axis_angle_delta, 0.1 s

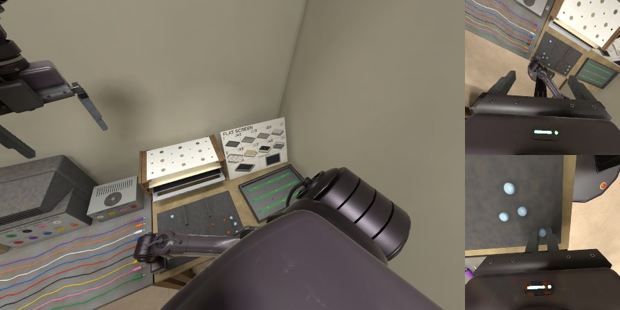R 396 67 12, 0 0 -100, -93 38 0, 15. L 512 26 604, 0 0 -100, 0 -100 0, 110. Base. Head -43 47. Camera 114 -54 805, 50 -46 -73, -68 -73 0

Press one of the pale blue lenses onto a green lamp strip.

right position: 0.0 -0.3 2.6; rotation: 0.61 -0.74 0.27 0.1; gripper: 0.0
left position: 0.0 0.0 0.0
base: 0.0 0.0 0.0
head: 0.1 0.0
